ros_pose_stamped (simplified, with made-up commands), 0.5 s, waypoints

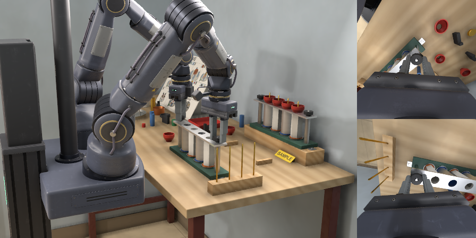R 403 -155 130, 0 0 -100, -30 95 0, 31. L 399 124 131, 0 0 -100, 73 68 0, 30. Base. Camera -245 -1334 549, 39 89 -26, 92 -40 0
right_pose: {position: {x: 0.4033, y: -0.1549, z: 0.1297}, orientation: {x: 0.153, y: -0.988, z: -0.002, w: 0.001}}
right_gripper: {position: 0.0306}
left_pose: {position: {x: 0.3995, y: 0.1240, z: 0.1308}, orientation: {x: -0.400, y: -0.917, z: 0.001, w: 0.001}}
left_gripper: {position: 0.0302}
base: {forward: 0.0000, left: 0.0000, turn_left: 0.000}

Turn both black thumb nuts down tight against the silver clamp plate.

right_pose: {position: {x: 0.4032, y: -0.1556, z: 0.1300}, orientation: {x: -0.021, y: -1.000, z: -0.001, w: 0.000}}
right_gripper: {position: 0.0000}
left_pose: {position: {x: 0.3986, y: 0.1242, z: 0.1303}, orientation: {x: -0.551, y: -0.835, z: 0.001, w: 0.002}}
left_gripper: {position: 0.0000}
